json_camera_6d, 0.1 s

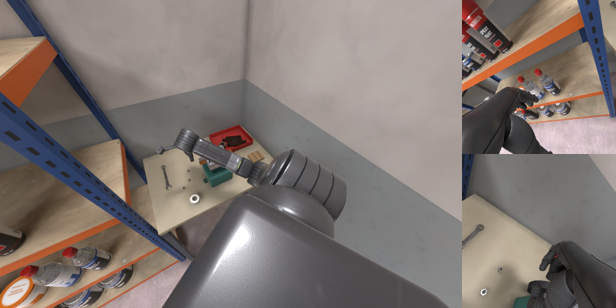R -192 9 751, 6 64 77, -32 -71 62, 12, tips 17 28 106, 17 67 108, 6 43 74, -10 40 66, -22 39 60. L -394 439 376, 0 67 74, 80 44 -40, 96, tips 15 12 123, 21 -106 124, 4 -106 125, -13 -107 122, -28 -104 102. Base. Head -58 47. Camera 717, 0 -68 -74
{"right": {"position": [-0.192, 0.009, 0.751], "rotation": [-0.944, 0.286, -0.165, -0.324, -0.714, 0.621], "gripper": 0.012, "thumb": [0.017, 0.028, 0.106], "index": [0.017, 0.067, 0.108], "middle": [0.006, 0.043, 0.074], "ring": [-0.010, 0.040, 0.066], "little": [-0.022, 0.039, 0.060]}, "left": {"position": [-0.394, 0.439, 0.376], "rotation": [0.597, -0.591, 0.542, 0.802, 0.442, -0.402], "gripper": 0.096, "thumb": [0.015, 0.012, 0.123], "index": [0.021, -0.106, 0.124], "middle": [0.004, -0.106, 0.125], "ring": [-0.013, -0.107, 0.122], "little": [-0.028, -0.104, 0.102]}, "base": [0.000, 0.000, 0.000], "head": [-1.013, 0.827]}

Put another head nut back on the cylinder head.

{"right": {"position": [-0.210, 0.012, 0.770], "rotation": [-0.988, 0.136, -0.079, -0.154, -0.739, 0.656], "gripper": 0.013, "thumb": [0.017, 0.028, 0.106], "index": [0.017, 0.067, 0.108], "middle": [0.006, 0.043, 0.075], "ring": [-0.010, 0.040, 0.066], "little": [-0.021, 0.039, 0.060]}, "left": {"position": [-0.394, 0.439, 0.376], "rotation": [0.597, -0.591, 0.542, 0.802, 0.442, -0.402], "gripper": 0.096, "thumb": [0.015, 0.012, 0.123], "index": [0.021, -0.106, 0.124], "middle": [0.004, -0.106, 0.125], "ring": [-0.013, -0.107, 0.122], "little": [-0.028, -0.104, 0.102]}, "base": [0.000, 0.000, 0.000], "head": [-1.012, 0.826]}
